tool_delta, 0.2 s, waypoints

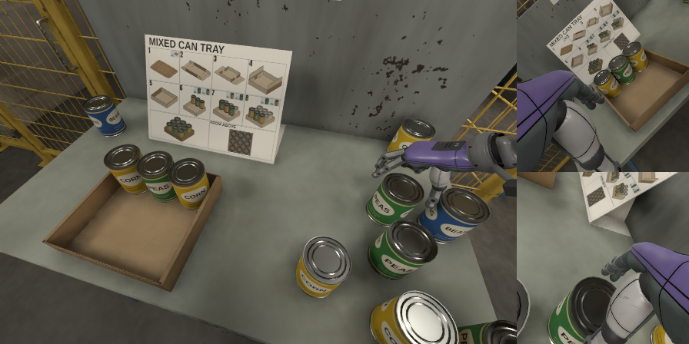R 313 392 288, 0 100 0, -68 0 73, 96, tips 15 -10 123, 24 104 125, 6 105 125, -10 41 66. L -491 193 73, 0 100 0, -51 0 -86, 96, tips 15 10 124, 24 -104 125, 6 -105 126, -10 -40 66. Base. Head -14 50. Camera 1351, 0 77 64, 100 0 0

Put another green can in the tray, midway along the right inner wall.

R500500508500500500500t500500500i500500500m500500500r500499499 L500500500t500500500i499500500r500500499 B500500500 E500500
